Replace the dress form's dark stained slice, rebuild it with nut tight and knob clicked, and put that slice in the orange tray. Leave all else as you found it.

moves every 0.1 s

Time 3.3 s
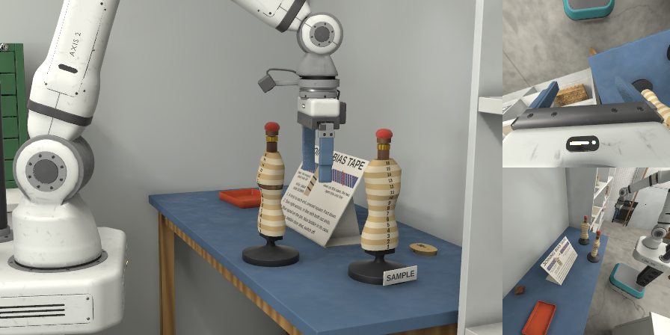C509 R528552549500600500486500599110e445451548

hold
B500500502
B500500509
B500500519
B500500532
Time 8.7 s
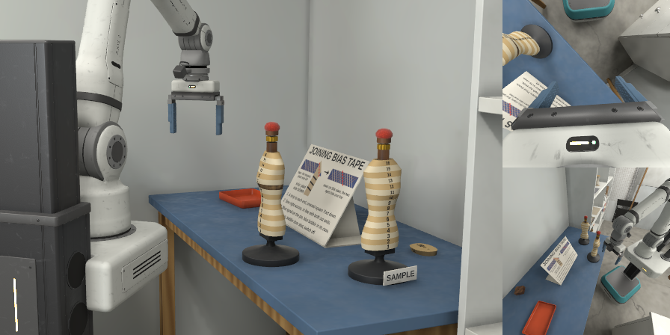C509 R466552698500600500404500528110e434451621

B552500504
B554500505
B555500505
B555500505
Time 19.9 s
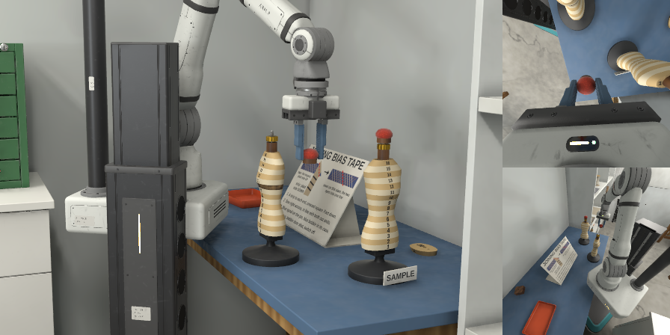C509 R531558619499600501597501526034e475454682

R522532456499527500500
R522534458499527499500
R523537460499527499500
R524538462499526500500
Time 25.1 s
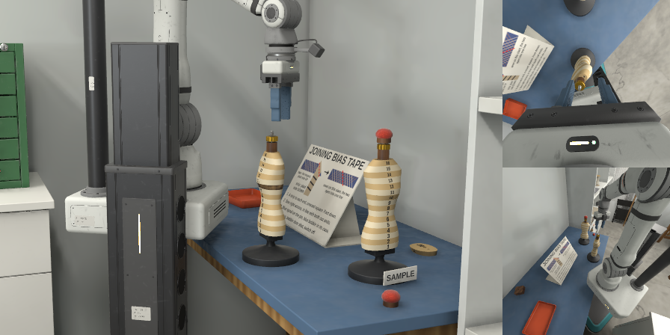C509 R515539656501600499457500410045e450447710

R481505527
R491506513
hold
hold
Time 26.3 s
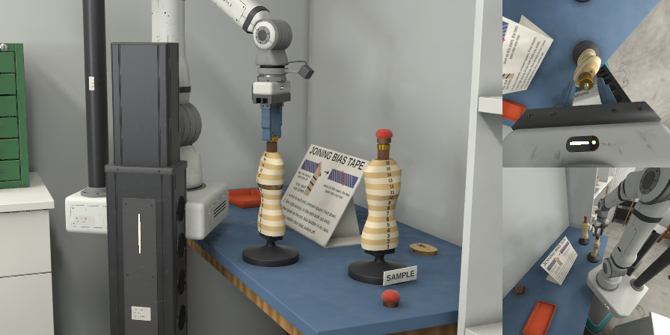C509 R512551662500600500456500410042e447447712

hold
R500500500500500500460
R500500500500500500460
R500500500500500500460
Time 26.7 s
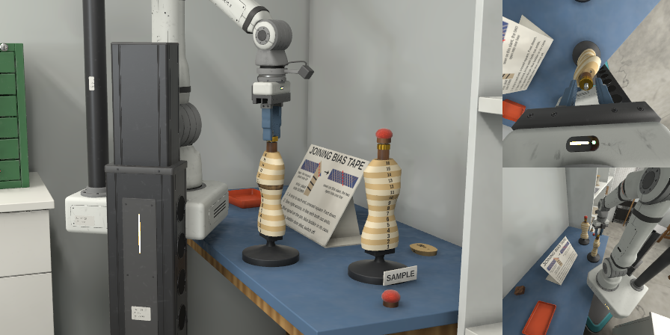C509 R512551662500600500456500410030e447447712

R500500501500500500465
hold
hold
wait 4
R500500500500475500500
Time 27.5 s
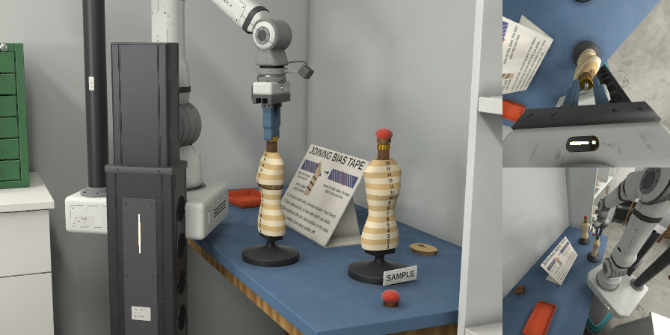C509 R512551662500600500456500410025e447447712

R500500500500450500500
R500500500500437500500
R500500501500437500500
R500500501499437500500
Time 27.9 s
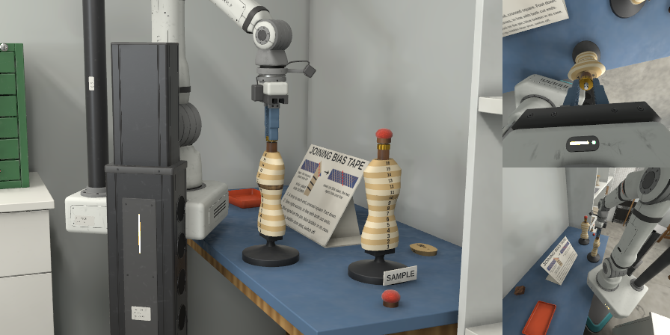C509 R512551661500600500522500402025e447447712

R500500501500437500500
R500500501500437500500
R500500501500437500500
R500500502500437500500
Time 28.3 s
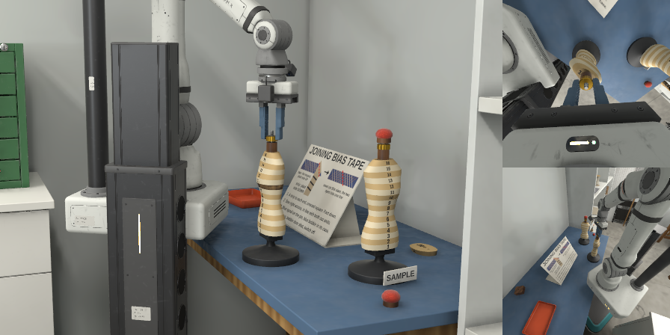C509 R512551661500600500590500457025e447447712

R500500502500438500500
R499500502500438500500
R499500502500437500500
R499500502500437500500
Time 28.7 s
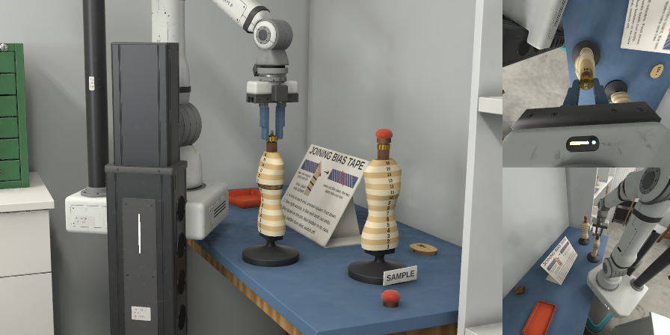C509 R512551661500600500585500553025e447447712

R499500501500437500500
R499500501500438500500
R498500501500438500500
R498500501500437500500
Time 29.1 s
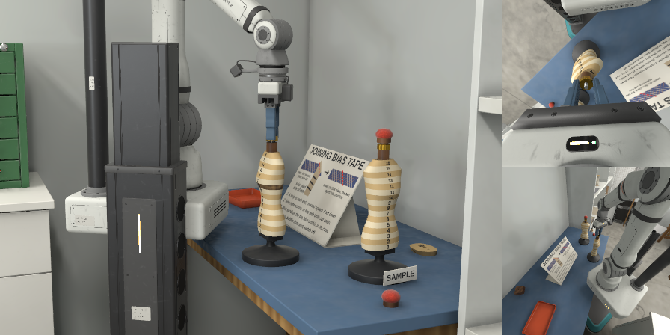C509 R512551661500600500511500599025e447447712

R498500501500437500500
R498500501500437500500
R498500500500437500500
R498500500500437500500
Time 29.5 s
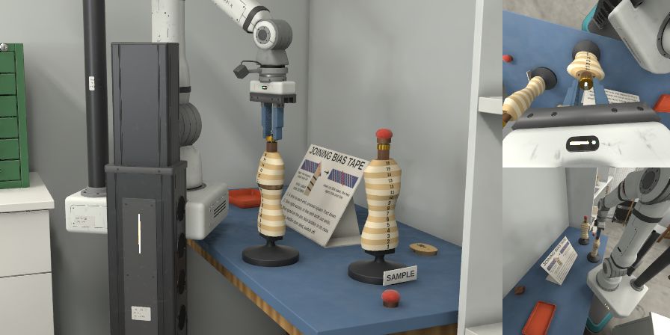C509 R512551662500600500437500578025e447447712

R498500500499438500500
R499500500499438500500
R499500500499437500500
R499500500500437500500
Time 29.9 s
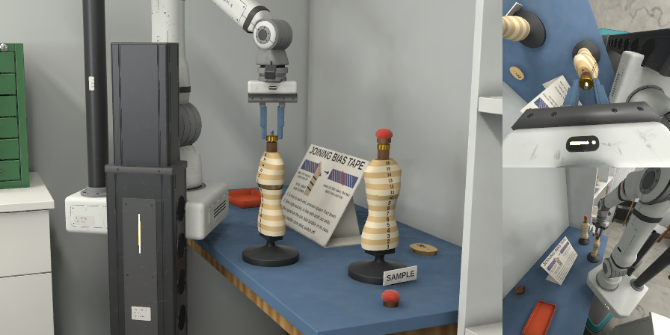C509 R512551662500600500401500488025e447447712

R499500500500441500500
R500500500500462500500
hold
R500500500
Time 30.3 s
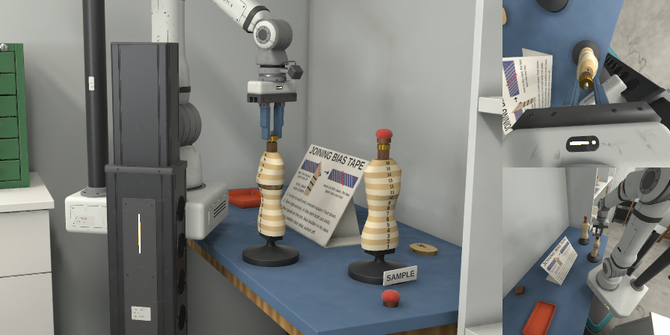C509 R512551662500600500422500437025e447447712

hold
R500500500500500500510
R500500500500500500508
hold
hold
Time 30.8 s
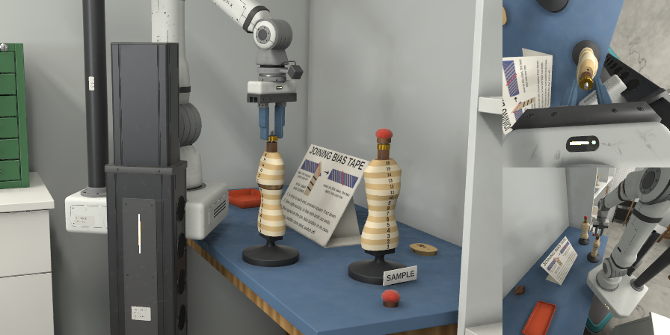C509 R512551662500600500422500437035e447447712

R500500500500504500500
R500500500500525500500
R500500500500548500500
R500500500500560500500
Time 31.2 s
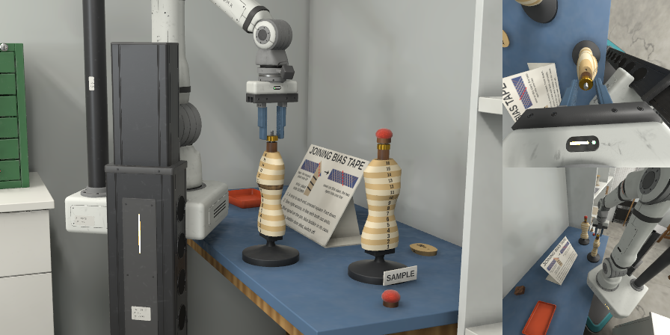C509 R512551662500600500406500467033e447447712

R500500500500562500500
R500500500500562500500
R500500500500563500500
R500500500500563500500
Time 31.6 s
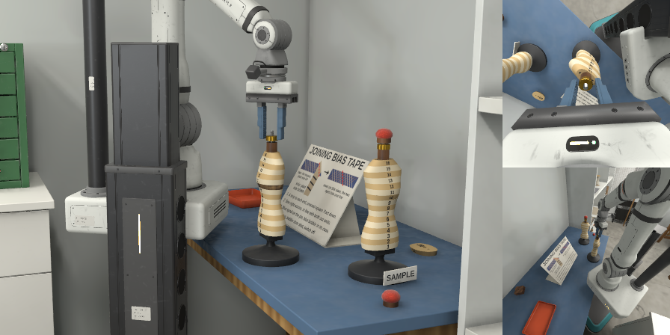C509 R512551662500600500415500553033e447447712

R500499500500563500500
R500499500500562500500
R500500500500562500500
R500500500501563500500
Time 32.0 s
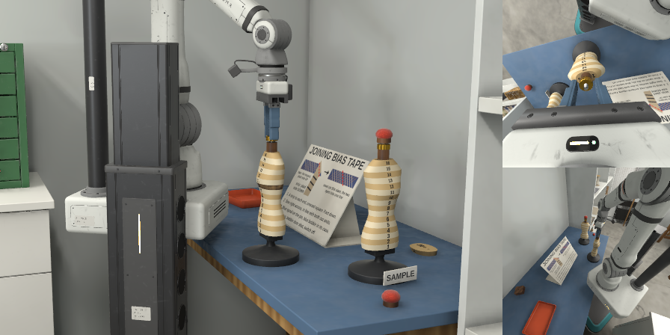C509 R512551662500600500477500597033e447447712

R500500500501563500500
R500500500500563500500
R500500501500562500500
R500500501500562500500
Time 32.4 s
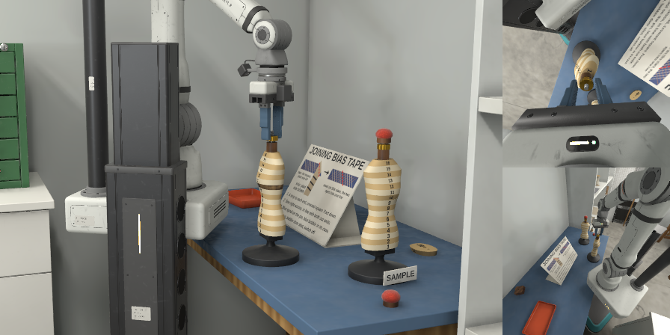C509 R512551662500600500571500571033e447447712

R500500500500563500500
R500500500500563500500
R500500500500563500500
R500500500501562500500
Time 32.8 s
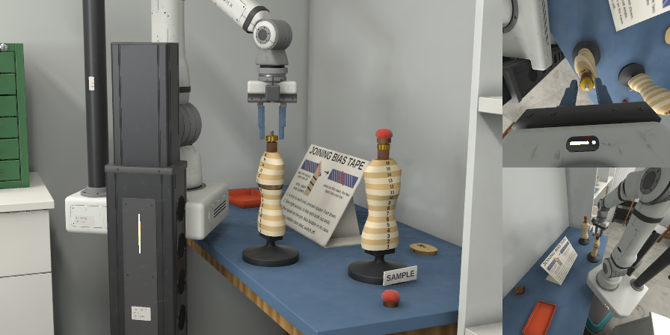C509 R512551662500600499599500489033e447447712

R500500500500562500500
R500500500500563500500
R500499500500563499500
R500499500500563499500
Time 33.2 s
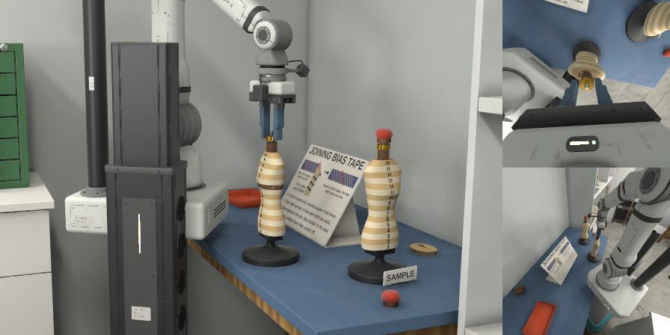C509 R512551662500600500553500415033e447447712

R500500500500562500500
R500500500500562500500
R501500500500559500500
R500500500500538500500
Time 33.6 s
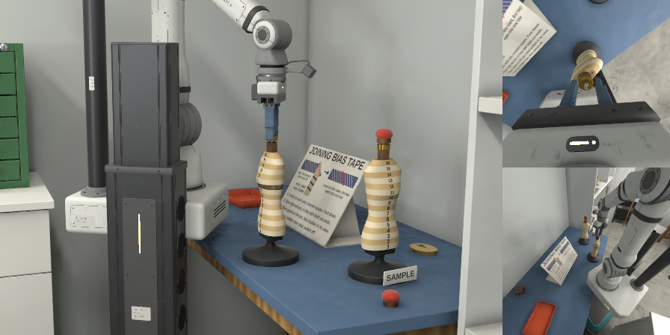C509 R512551662500600500468500405033e447447712

R500500501500515500500
hold
hold
R500500500500499500467
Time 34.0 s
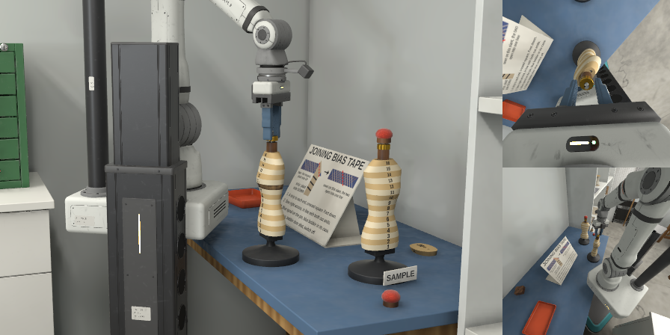C509 R512551662500600500456500410033e447447712

hold
hold
hold
R500500500500496500500
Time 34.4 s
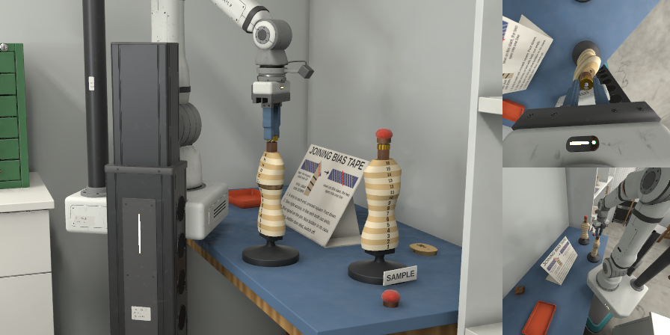C509 R512551662500600500457500410025e447447712

R500500500500475500500
R500500500500453500500
R500500500500440500500
R500500501500438500500
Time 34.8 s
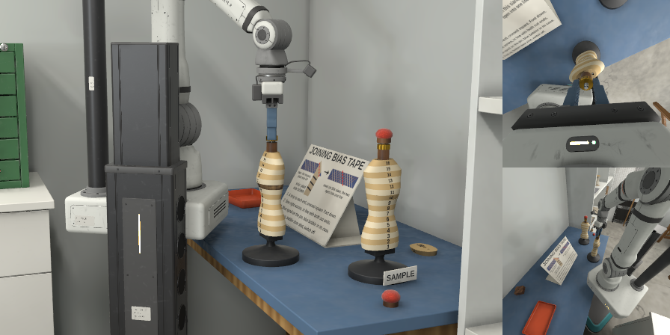C509 R512551661500600500511500401025e447447712

R500500501500437500500
R500500501500437500500
R500500501500437500500
R500500501500438500500
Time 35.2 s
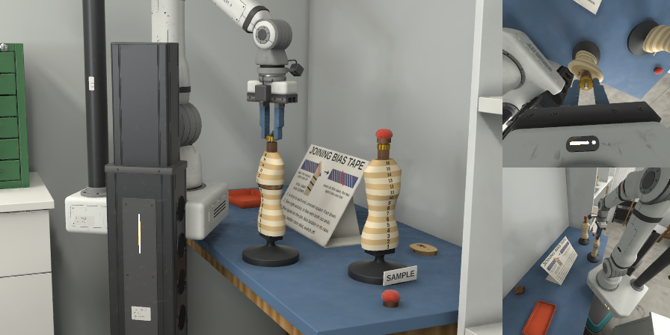C509 R512551661500600500585500447025e447447712

R500500502500438500500
R500500502499437500500
R499500502500437500500
R499500502500437500500
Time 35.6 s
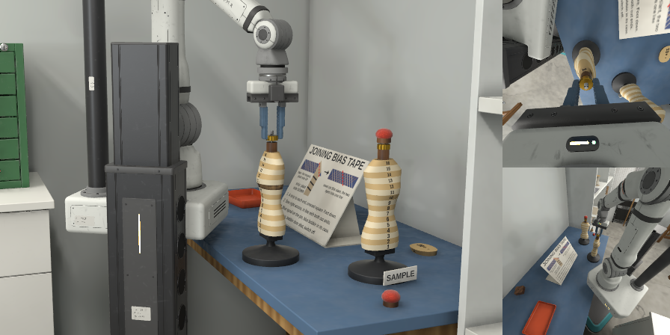C509 R512551661500600499594500533025e447447712

R499500501500437500500
R499500502500437500500
R499500501500438501500
R498500501500438501500
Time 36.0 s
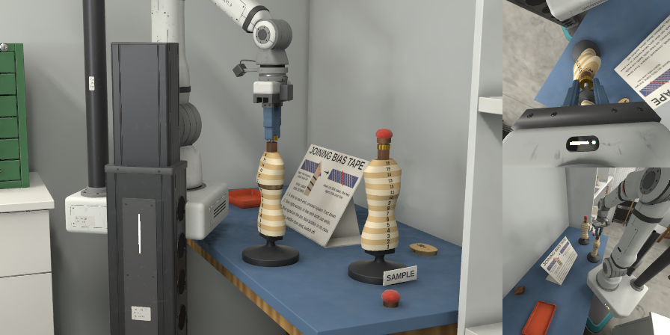C509 R512551661501600500533500594025e447447712

R498500501500437501500
R498500501500437501500
R498500501500437500500
R498500500500437500500
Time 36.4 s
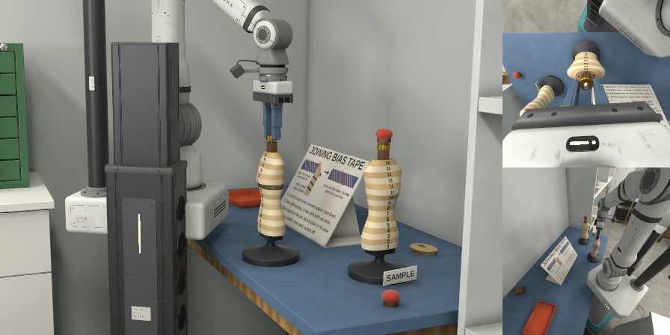C509 R512551662500600500456500590025e447447712

R498500500499437500500
R499500500499437500500
R499500500499437500500
R499500500499438500500
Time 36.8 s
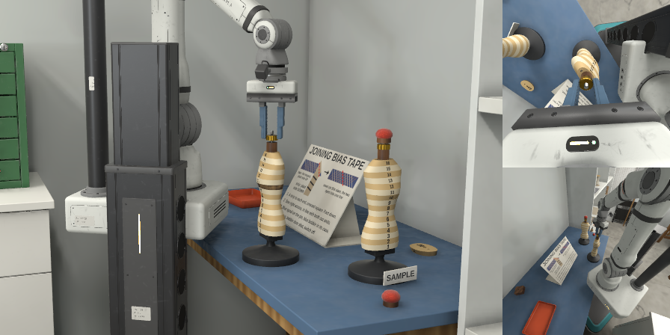C509 R512551662500600501401500510025e447447712

R499500500499438500500
R499500500500441500500
R500500500500462500500
R500500500500485500500
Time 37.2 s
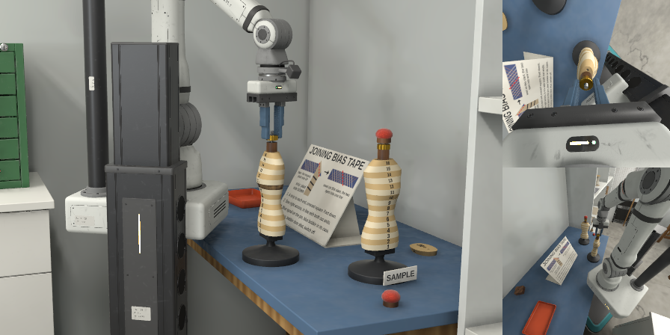C509 R512551662500600500421500439025e447447712

hold
hold
R500500500500500500510
R500500500500500500508
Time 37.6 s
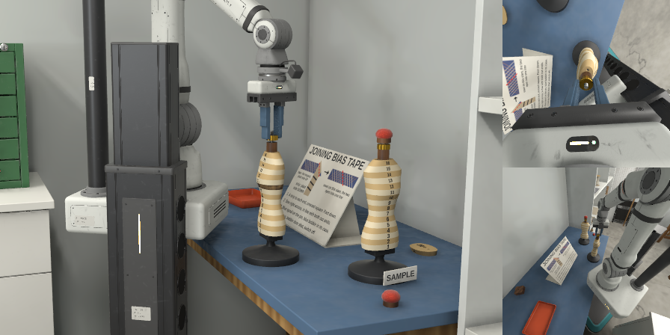C509 R512551662500600500422500437027e447447712

hold
hold
R500500500500504500500
R500500500500525500500
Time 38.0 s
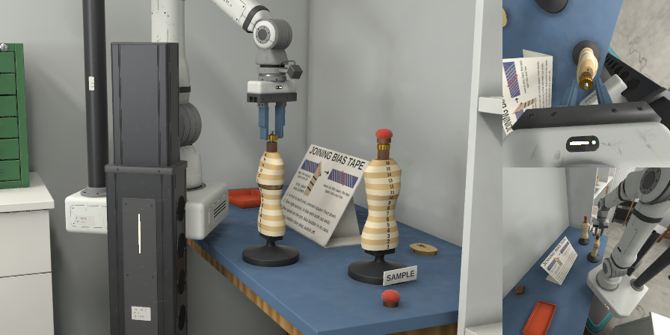C509 R512551662500600500419500441033e447447712

R500499500500548500500
R500499500500560500500
R500500500500562500500
R500500500500563500500
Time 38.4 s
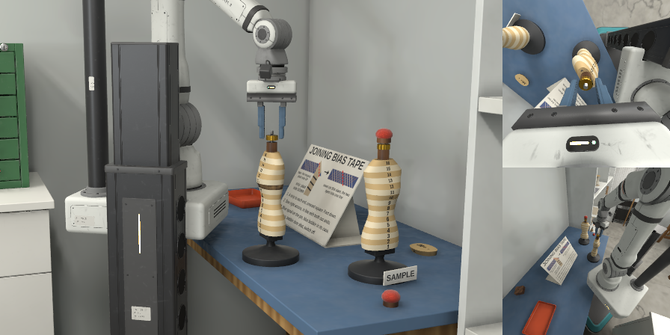C509 R512551662500600500401500510033e447447712

R500500500500563500500
R500500500500563500500
R500500500500563500500
R500500500500562500500
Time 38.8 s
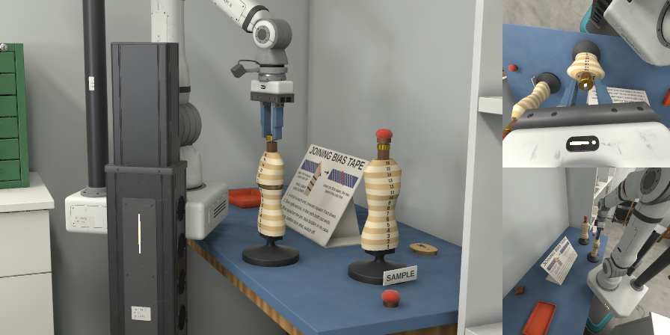C509 R512551662500600500447500585033e447447712

R500500501500562500500
R500500501501563500500
R500500500501563500500
R500500499500563500500
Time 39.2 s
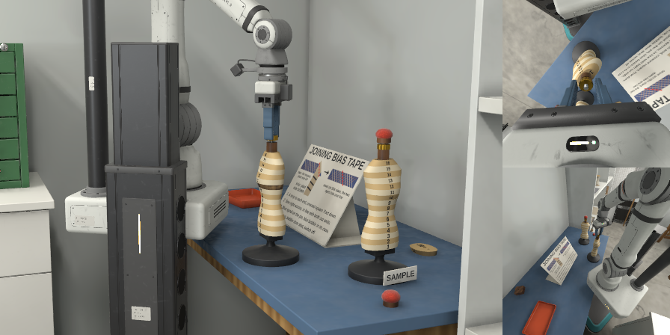C509 R512551662500600500543500590033e447447712

R500500500500562500500
R500499501500562500500
R500499500500563500500
R500500500500563500500
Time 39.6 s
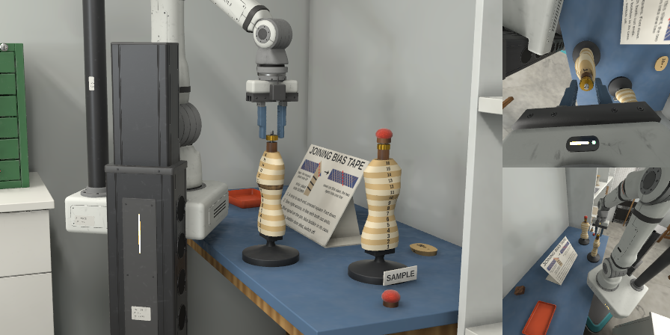C509 R512551662500600500594500533033e447447712

R500500500500563500500
R500500500500562500500
R500500500500562500500
R500500500500563500500
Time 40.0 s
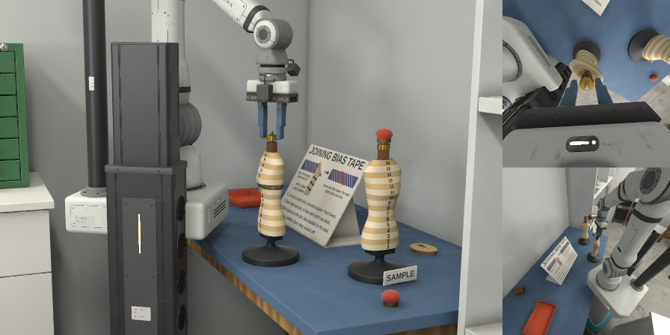C509 R512551662499600500578500438033e447447712

R500500500500563499500
R500500500500563499500
R500500500500562500500
R500500500500562500500
